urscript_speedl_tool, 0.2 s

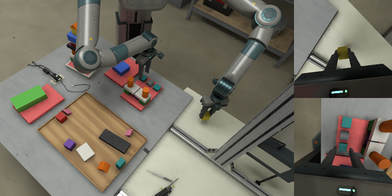R 84 941 821, 0 100 -1, -62 0 -79, 53. L 428 949 558, 0 100 0, 99 0 16, 38. Base. Camera 1015, 9 82 56, 99 -11 0

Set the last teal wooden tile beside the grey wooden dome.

speedl(in_tool([0.030, 0.057, -0.202, -0.04, 0.03, 0.00]), a=5) # right
rq_move(150) # right
speedl(in_tool([0.000, 0.000, 0.000, 0.00, 0.00, 0.00]), a=5) # left
rq_move(255) # left
set_base([0.000, 0.000, 0.00])
